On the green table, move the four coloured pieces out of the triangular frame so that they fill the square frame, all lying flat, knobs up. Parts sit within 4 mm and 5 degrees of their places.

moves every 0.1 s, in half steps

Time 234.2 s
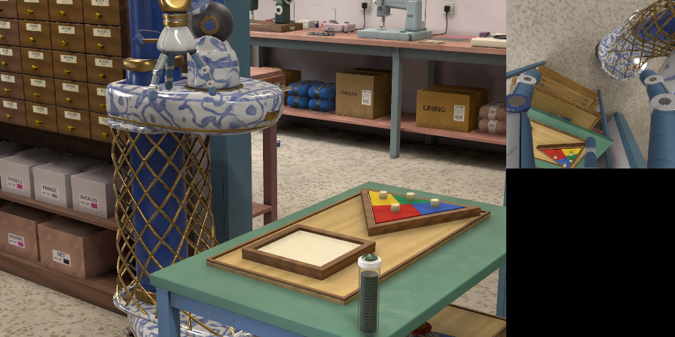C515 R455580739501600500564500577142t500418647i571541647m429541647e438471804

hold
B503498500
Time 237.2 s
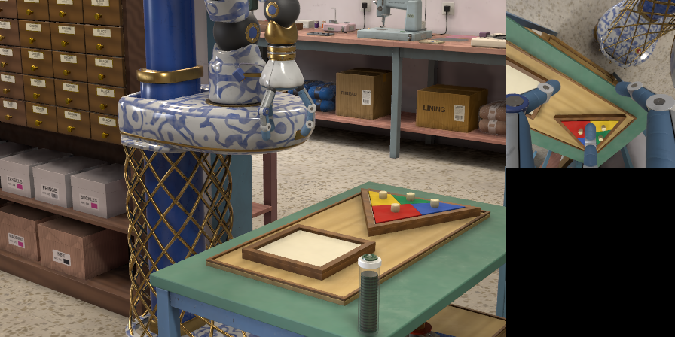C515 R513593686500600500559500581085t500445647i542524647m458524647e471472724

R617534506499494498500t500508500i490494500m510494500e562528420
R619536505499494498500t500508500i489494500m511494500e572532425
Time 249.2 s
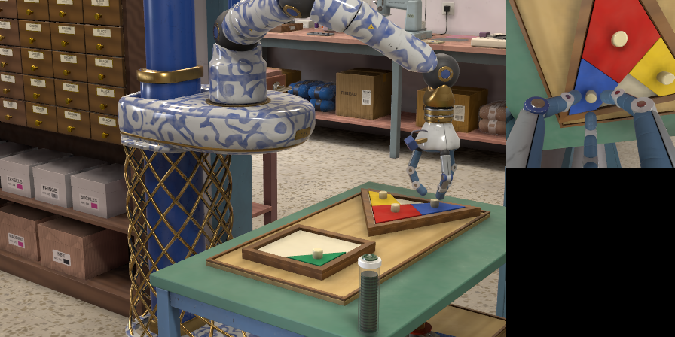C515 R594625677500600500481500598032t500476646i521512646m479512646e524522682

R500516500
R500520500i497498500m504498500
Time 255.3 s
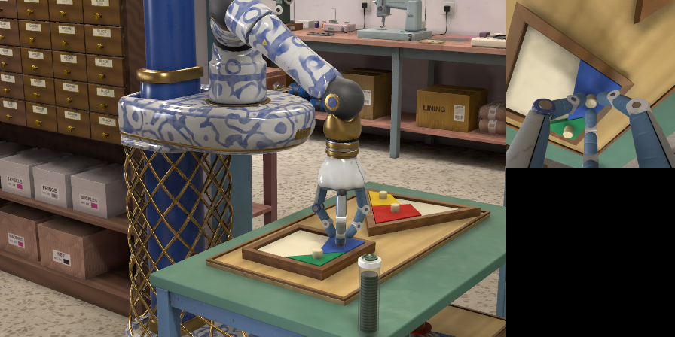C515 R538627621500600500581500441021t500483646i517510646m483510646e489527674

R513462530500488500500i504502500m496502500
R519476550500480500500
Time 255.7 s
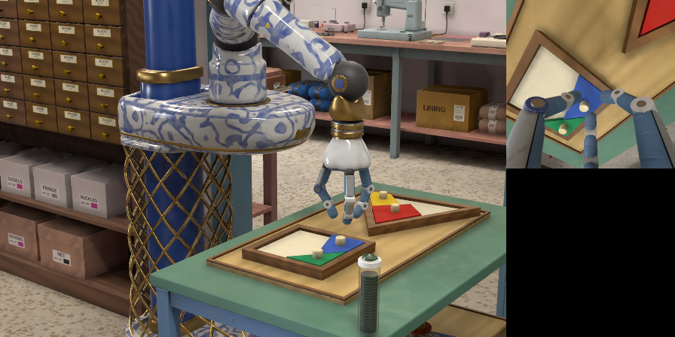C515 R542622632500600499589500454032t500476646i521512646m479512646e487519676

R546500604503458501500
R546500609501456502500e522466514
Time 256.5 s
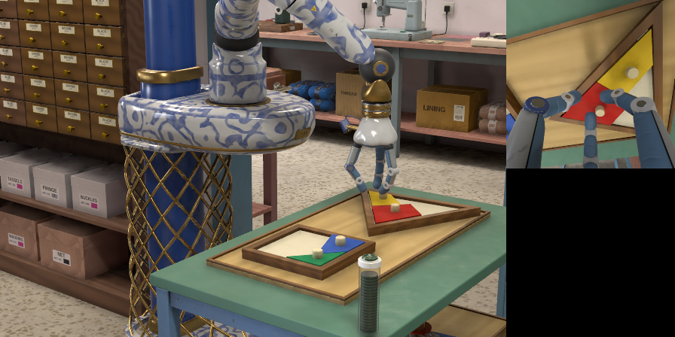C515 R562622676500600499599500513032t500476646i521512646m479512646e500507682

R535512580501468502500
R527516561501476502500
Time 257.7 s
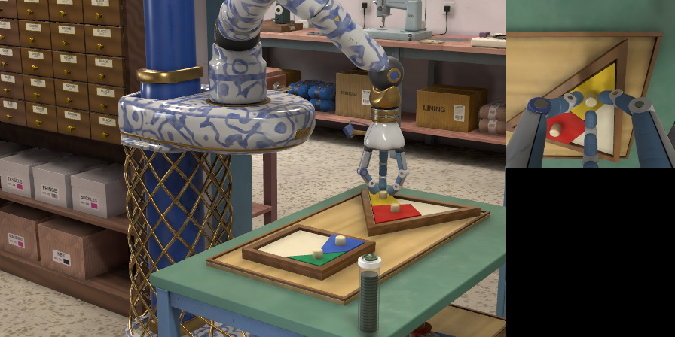C515 R569628694500600500594500535026t500480646i519511646m482510646e509512681

R500516500t500504500i497498500m504498500
R500510500t500504500i497498500m504498500
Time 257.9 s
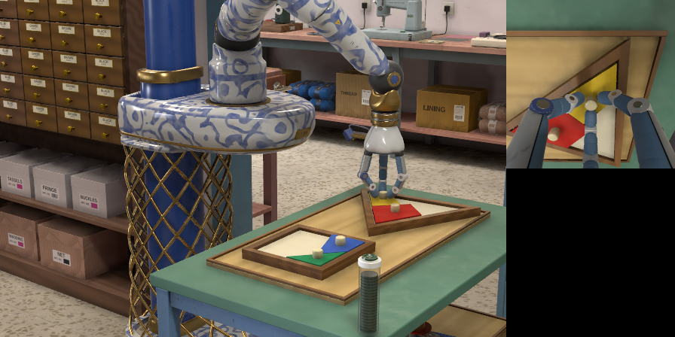C515 R569630694500600500594500535022t500482646i518510646m484509647e509513681

R500504500t500504500i497498500m504497500
Rt500504500i497498500m504497500
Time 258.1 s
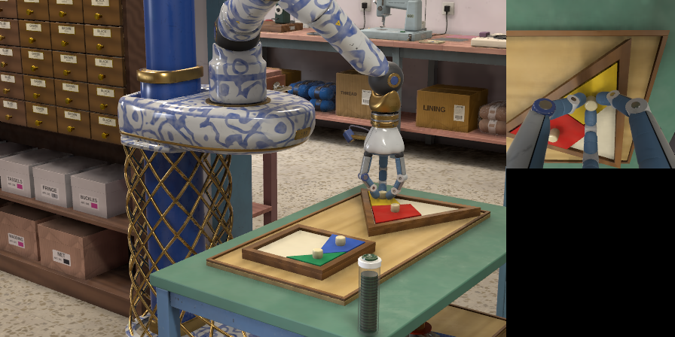C515 R569630694500600500594500535017t500484646i516509646m486508647e510513681

Rt500504501i497498501m504497500
Rt500500499i500501500m501499499
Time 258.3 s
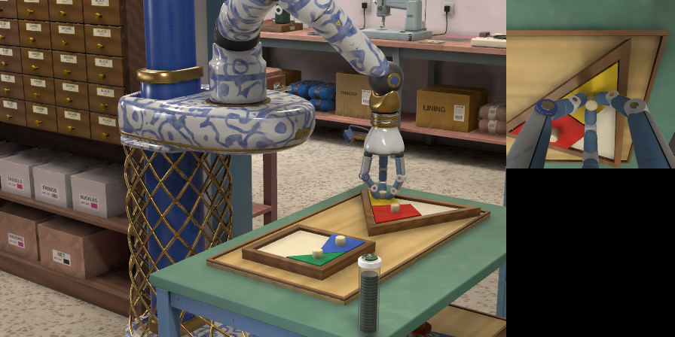C515 R569630694500600500594500535015t500486647i515508647m487507647e510513681

Rt500506497i492496496m509495495
Rt500512493i484491490m517490489
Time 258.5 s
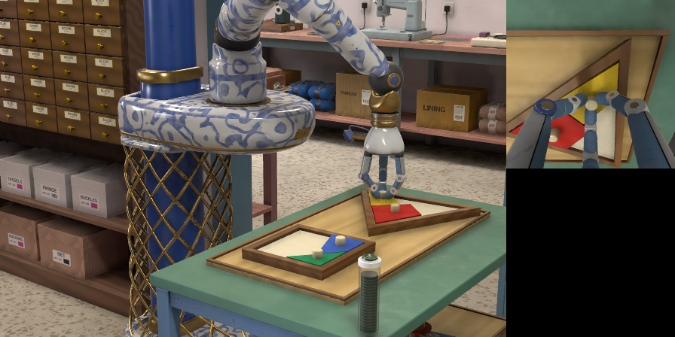C515 R569630694500600500594500535014t500486646i515508646m488507646e510513681

Rt500516491i479488486m521488486
R500492500
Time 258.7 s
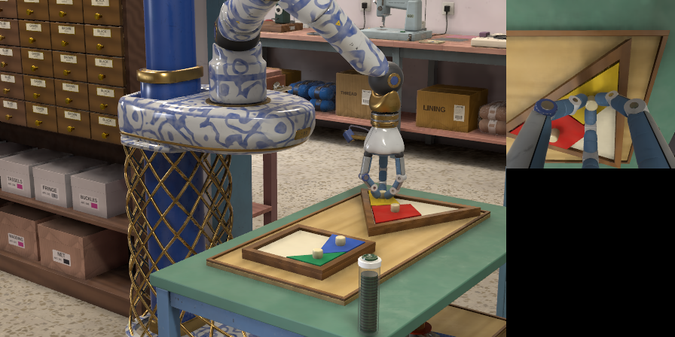C515 R569630694500600500594500535012t500487645i514507646m489506646e510513681

R500482500
R498466497500502500500t500510495i486492492m514493492
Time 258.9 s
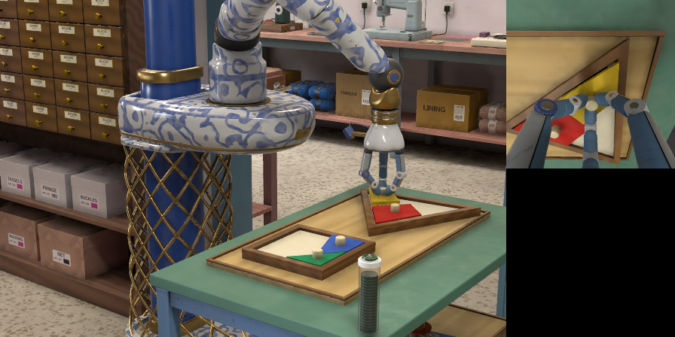C515 R569629694500600500594500535012t500487645i514508646m489506646e509512681

R493454493500506500500
R484460480500518500500i485492492m515492491
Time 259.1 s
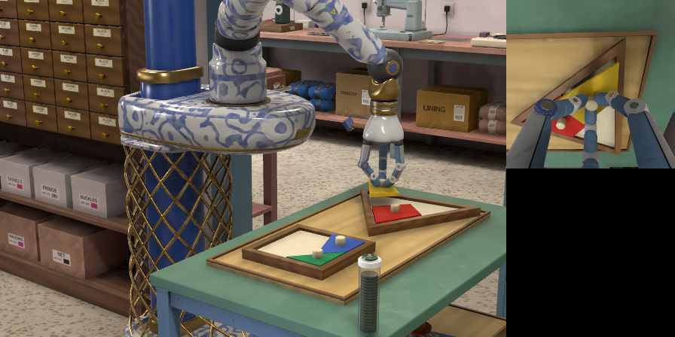C515 R568623692500600500595500532012t500487646i514508646m489507646e506509682

R472474466500530500500t500512494i483490490m517491490
R460488447500546500500t500514493i481489488m519490488
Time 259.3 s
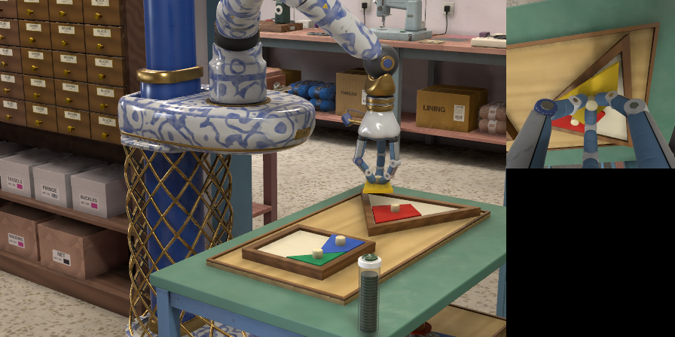C515 R564620688500600500598500518012t500487646i514508646m489507646e503507683

R449496435500558500500t500515492i480489487m520489487
R444500427500566500500
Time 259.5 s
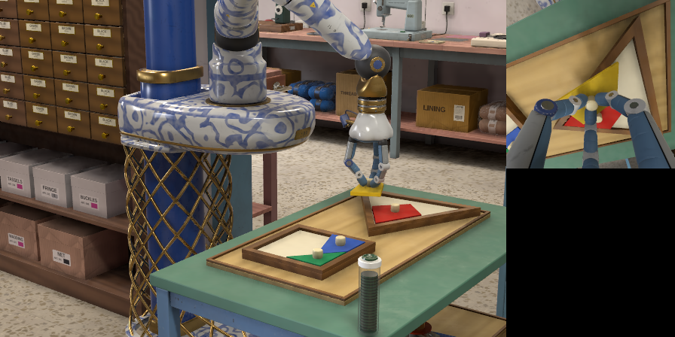C515 R558620680500600500600500495012t500487645i514508646m489507646e498506683

R440500422500568500500e459488503
R440500422500568500500
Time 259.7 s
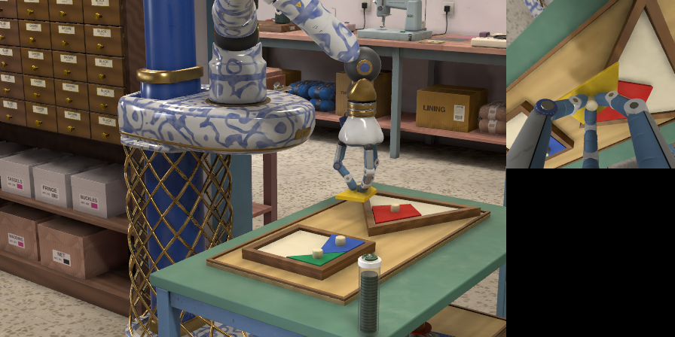C515 R552620672500600500595500469012t500487645i514508646m489507646e493504683

R439498423498570501500
R439498423498570501500e449512496
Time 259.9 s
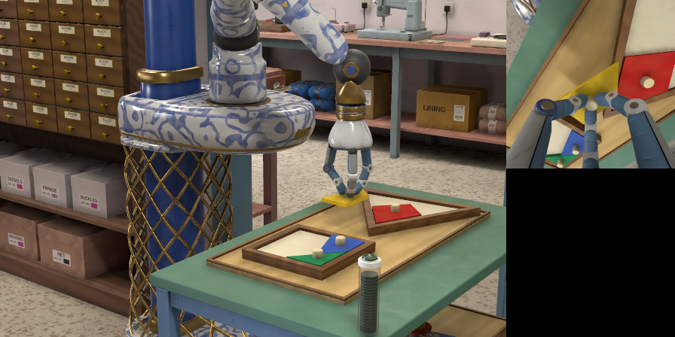C515 R547620666500600500587500451012t500487645i514508646m489507646e489504683

R440498422499568498500e449518493
R440500422499568498500e451522492
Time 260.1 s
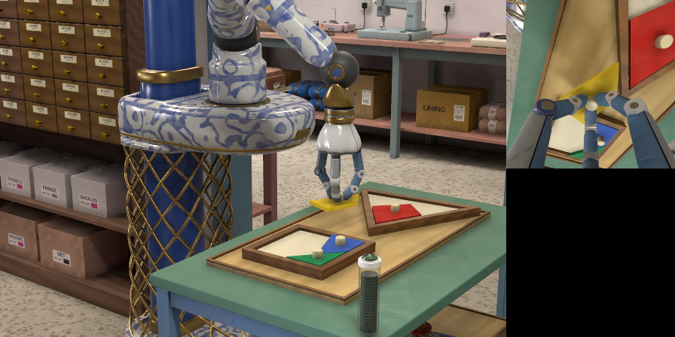C515 R539620655500600500567500425012t500487645i514508646m489507646e483506682

R440500422498568501500e457524493
R440500422498570501500e465522495
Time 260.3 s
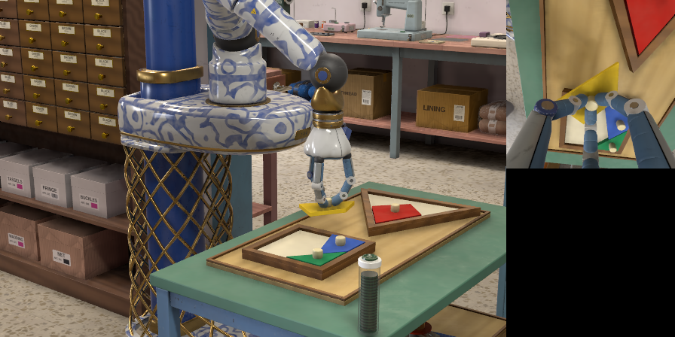C515 R534620648500600500551500414012t500487645i514508646m489507646e478509681

R441498424498570501500e464528493
R440500425500568500500
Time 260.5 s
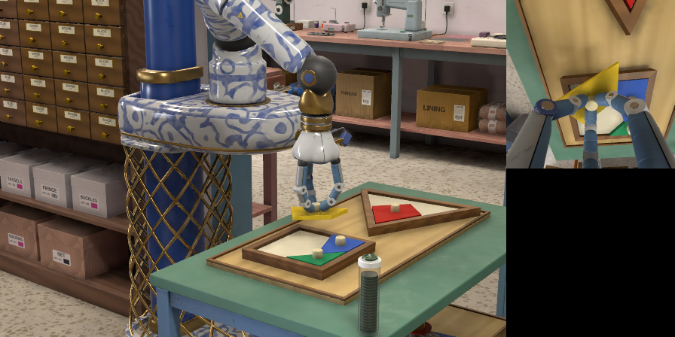C515 R526620638500600501520501402012t500487645i514508646m489507646e474512680

R439500423497568499500
R443502425497566499500
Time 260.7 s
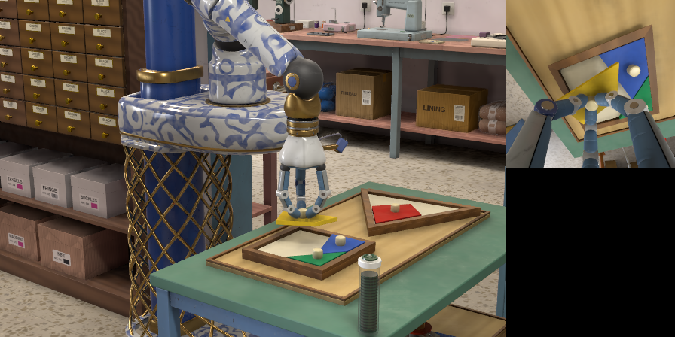C515 R519620629500600500494500400012t500487645i514508646m489507646e472515680

R449504431498562501500
R456510442498550501500
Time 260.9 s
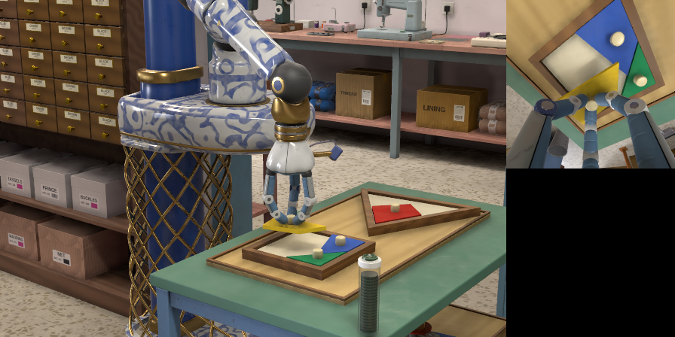C515 R514621622500600501472501404012t500487645i514508646m489507646e471518679

R468514459497538499500
R480510475497522499500
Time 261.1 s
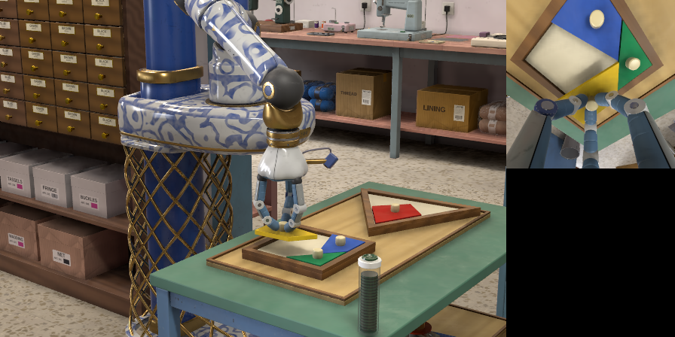C515 R511623619500600500462500408012t500487645i514508646m489507646e471520678

R492506488498510501500
R498502497t500509495i486491492m514493492
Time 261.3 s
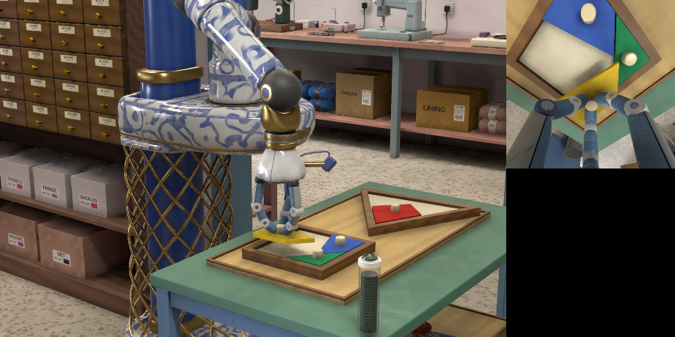C515 R510624617500600500458500409012t500487645i514508646m489507646e471522677

hold
R500500500500500500500
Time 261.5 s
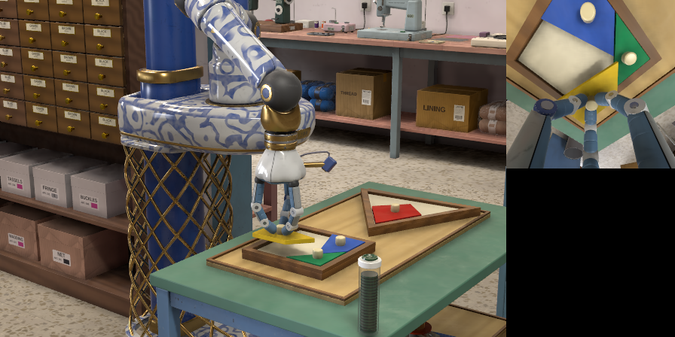C515 R510624617500600500458500409012t500486646i514507646m489507646e471522677

R500500500i486492492
hold
hold
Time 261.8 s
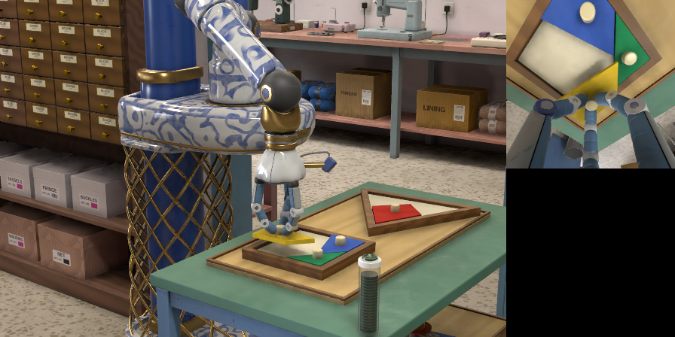C515 R510624617500600500458500409012t500486646i514507646m489507646e471522677

R500502500
R502508499
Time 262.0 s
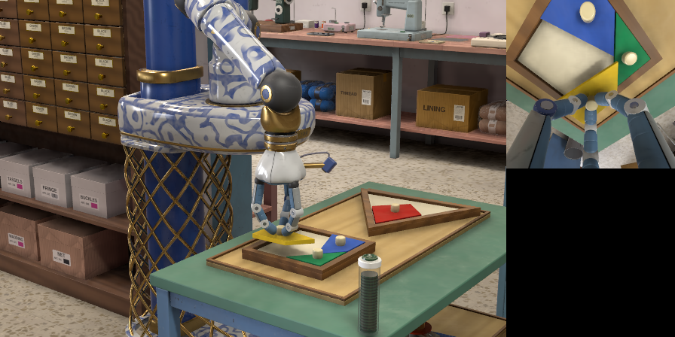C515 R510624617500600500458500409012t500486646i514507646m489507646e471522677

R502510499500502500500
R503510501
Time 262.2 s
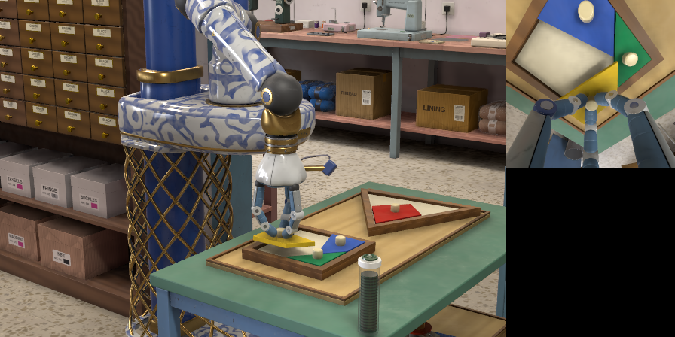C515 R510625617500600500457500410012t500486646i514507646m489507646e472523677

R501508502
R500508500t501511495i484492491
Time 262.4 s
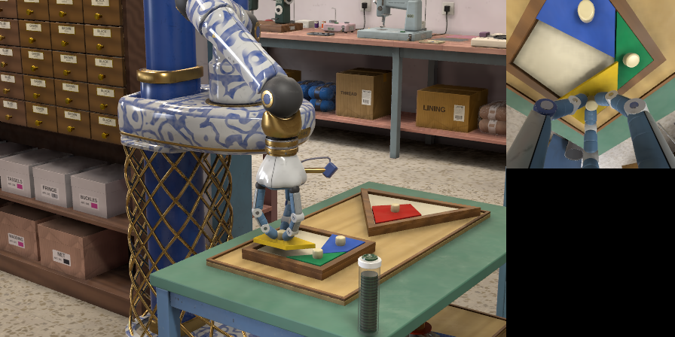C515 R510626617500600500457500410012t500486646i514507646m489507646e472523676

R500508500t501513494i482491489m516492490
R500510500t501514493i480489488m518490489
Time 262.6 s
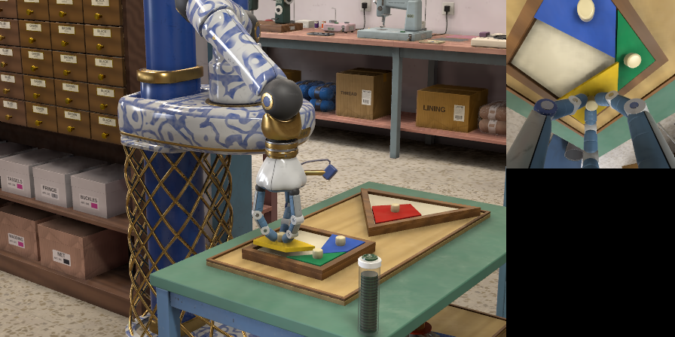C515 R510627617500600500457500410012t500487646i514507646m489507646e472524676

R500508500t501515492i480488487m519490488
R500508500
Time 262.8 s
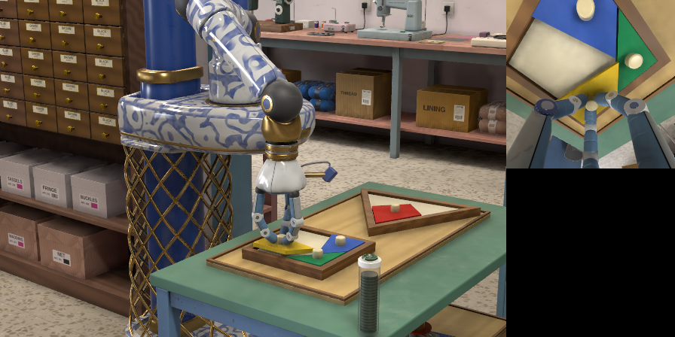C515 R510628617500600500457500410012t500487646i514507646m489506646e472525676

R500508500
R500510500
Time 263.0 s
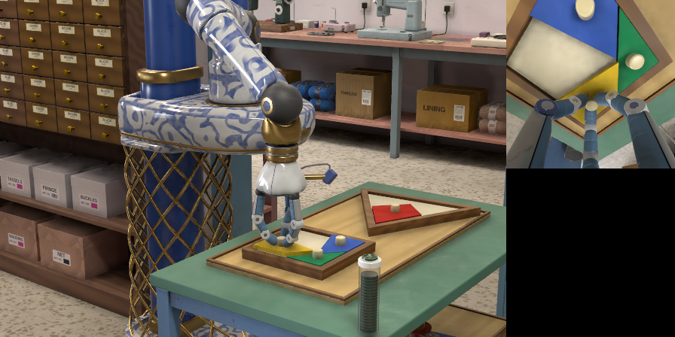C515 R510630617500600500457500410012t500487646i514507646m489507646e472525676

R498508501
R497506499
